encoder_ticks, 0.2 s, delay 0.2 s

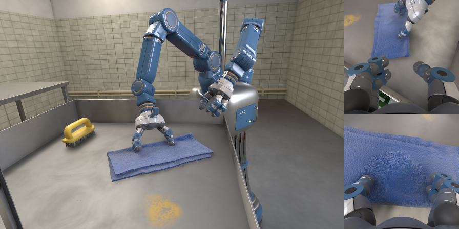R joints 88 31 12 102 74 26 -48, 254 -668 953, 61 -22 -76, -23 -97 9, 101, tips 0 -63 116, 15 61 118, -15 61 117. L joints -57 74 -2 62 37 37 15, 312 -457 1053, -17 -65 -74, -97 26 -1, 42, tips 0 33 116, 15 -32 117, -15 -32 117. Torso joints 253. Camera 812 -989 1275, -77 56 -32, 60 80 -4
3045,2401,2186,3205,2893,2345,1499,101,0,-63,116,15,61,118,-15,61,117,1401,2895,2029,2750,2464,2473,2219,42,0,33,116,15,-32,117,-15,-32,117,253

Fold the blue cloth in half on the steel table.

3123,2360,2214,3322,2998,2359,1338,101,0,-62,116,15,61,117,-15,61,118,1398,2901,2025,2740,2465,2473,2227,42,0,34,116,16,-31,117,-16,-32,118,253
